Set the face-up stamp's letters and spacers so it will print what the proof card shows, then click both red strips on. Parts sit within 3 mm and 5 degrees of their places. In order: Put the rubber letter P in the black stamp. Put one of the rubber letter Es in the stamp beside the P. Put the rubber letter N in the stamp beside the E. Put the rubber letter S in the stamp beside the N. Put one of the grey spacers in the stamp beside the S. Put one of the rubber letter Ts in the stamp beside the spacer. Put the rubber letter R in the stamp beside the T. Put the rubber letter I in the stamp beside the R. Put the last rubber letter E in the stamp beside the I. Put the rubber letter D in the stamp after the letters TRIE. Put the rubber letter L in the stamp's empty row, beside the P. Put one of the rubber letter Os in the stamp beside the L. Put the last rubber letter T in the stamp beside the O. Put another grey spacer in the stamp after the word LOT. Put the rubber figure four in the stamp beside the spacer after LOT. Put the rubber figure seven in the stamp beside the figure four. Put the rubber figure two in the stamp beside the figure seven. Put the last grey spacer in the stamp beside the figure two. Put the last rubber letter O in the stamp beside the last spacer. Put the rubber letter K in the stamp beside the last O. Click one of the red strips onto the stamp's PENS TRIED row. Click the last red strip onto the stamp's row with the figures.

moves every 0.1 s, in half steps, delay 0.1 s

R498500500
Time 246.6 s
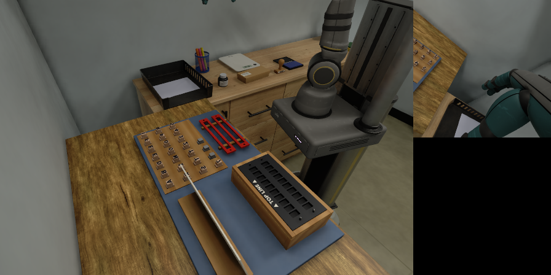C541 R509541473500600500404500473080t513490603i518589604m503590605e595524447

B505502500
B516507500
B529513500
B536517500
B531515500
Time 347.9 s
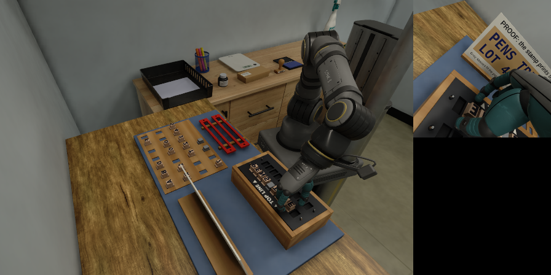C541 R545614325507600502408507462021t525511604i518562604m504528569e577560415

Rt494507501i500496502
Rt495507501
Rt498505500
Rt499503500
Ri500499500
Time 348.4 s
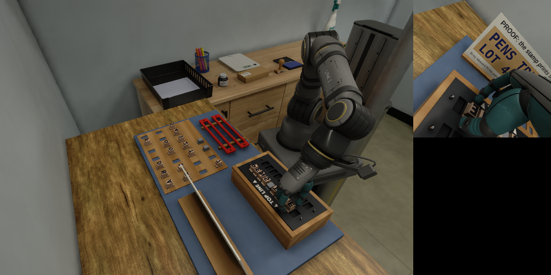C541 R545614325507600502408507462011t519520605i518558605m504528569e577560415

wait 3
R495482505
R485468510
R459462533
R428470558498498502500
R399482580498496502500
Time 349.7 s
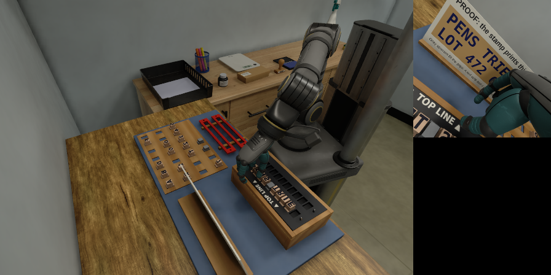C541 R520609344505600501409505459010t519520605i518558605m504528569e581558425

R373528595499496504500
R370530591501496504500
R364528578499496504500
R356526563499494504500
R350526548
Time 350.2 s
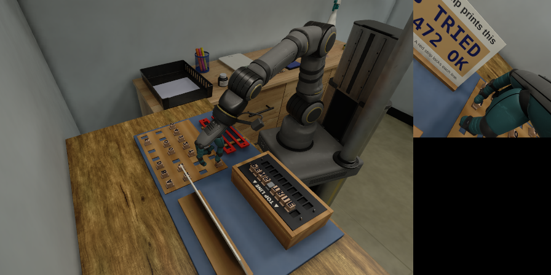C541 R498614360503600501410503456010t519520605i518558605m504528569e576558426

R348524540501496504500
R358522534501496504500
R375524532499496504500
R406526523499494504500
R440530515
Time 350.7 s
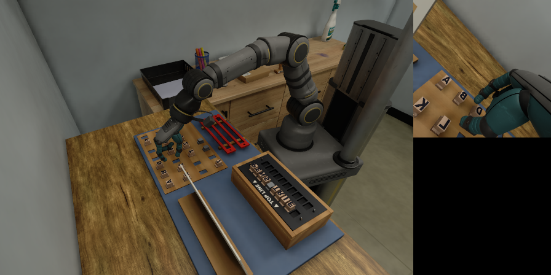C541 R468619368502600501412502453010t519520605i518558605m504528569e555567423

R469526507
R486520504
hold
R498506500
hold
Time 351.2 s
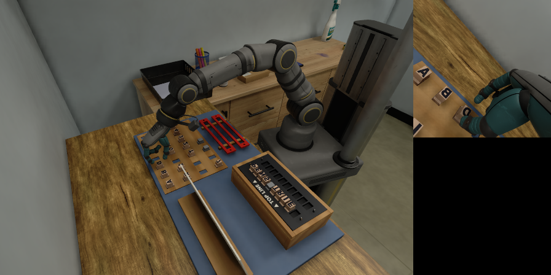C541 R462623370500600500413500452010t519520605i518558605m504528569e551569423

hold
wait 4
R502498502
hold
hold
R500500500
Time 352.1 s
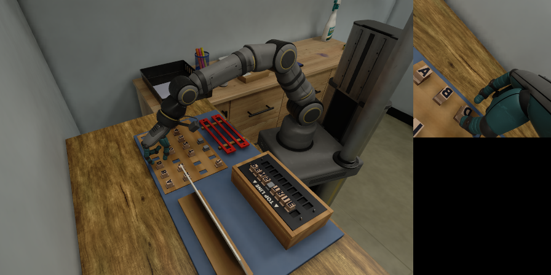C541 R462624370500600500413500452010t519520605i518558605m504528569e552569423

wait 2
R500516502
R500530502500502500500
R500530502
hold
R500508502
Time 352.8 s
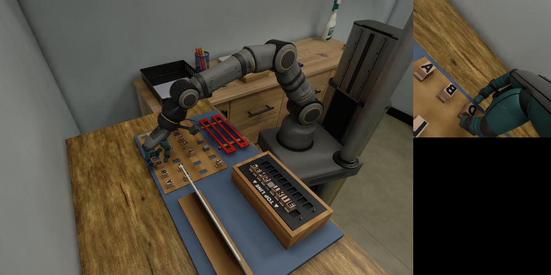C541 R462627370500600500412500452010t519520605i518558605m504528569e551569423

hold
hold
hold
Rt500506500i500495500
Rt500507500i500493500
Ri500494500
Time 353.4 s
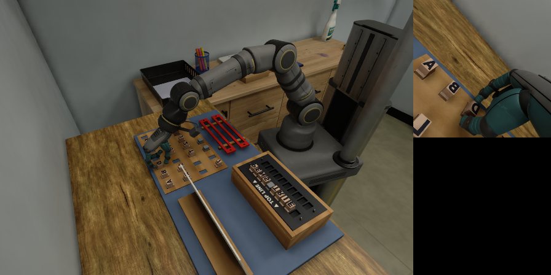C541 R462628370500600500412500452007t519522605i518556606m504528569e551569423

hold
Rt499502500
Rt499503500i500497499
Rt498503500i500496498
Rt498504499i500495498
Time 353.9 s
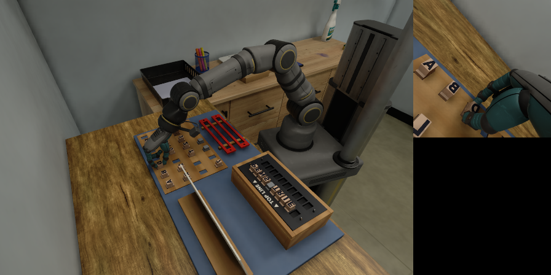C541 R462628370500600500412500452002t519526605i518552606m504528569e551569423

Ri500495498
Rt500505498
Rt501506498i499495499
hold
hold
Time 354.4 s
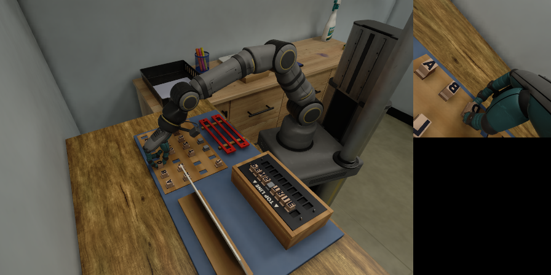C541 R462628370500600500412500452001t518527605i518551605m504528569e551569423

R498480500
R504460499
R527438494500502502500
R559430487501502504500
R598436479
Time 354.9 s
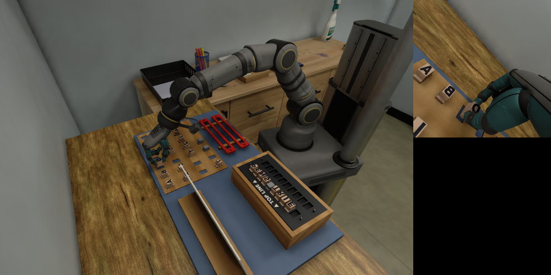C541 R464622369500600500412500453000t518527604i517552605m504528569e555567423

R627450472503500504500
R645464469503500504500
R650470464505500505500
R647472455
R641470442503502504500
